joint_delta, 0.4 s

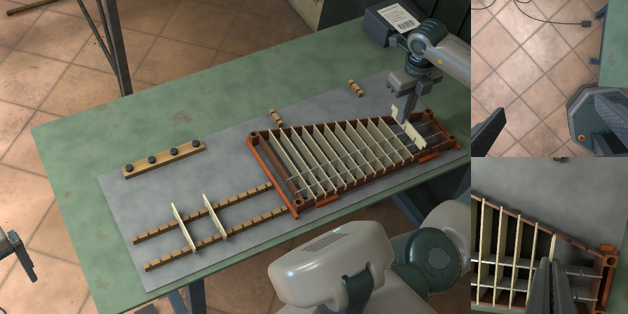R joints 116 92 -110 100 -90 96 21, 428 -654 78, 0 0 -100, -21 -98 0, 2. L joints 129 60 -110 112 -67 97 -131, 505 363 239, 0 0 -100, 0 -100 0, 128. Torso joints 630. Base. Camera -139 324 1257, 49 -38 -79, -61 -79 0

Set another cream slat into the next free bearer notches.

R491500494500498486494498 B500500500
